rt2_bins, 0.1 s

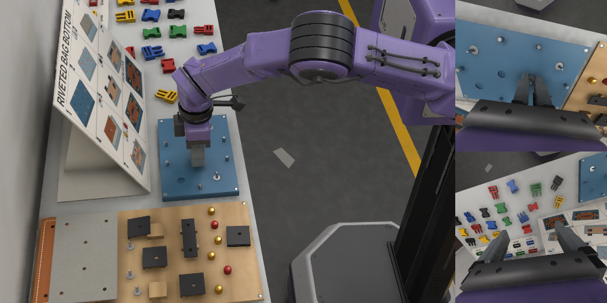R 598 -266 1104, 0 0 -100, 0 100 0, 94. L 529 100 883, 0 0 -100, -8 100 0, 15. Base. Camera 510 1043 1848, -3 -70 -71, -100 4 1

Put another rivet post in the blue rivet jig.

0 128 128 128 128 128 128 0 132 139 134 128 128 128 215 128 128 128
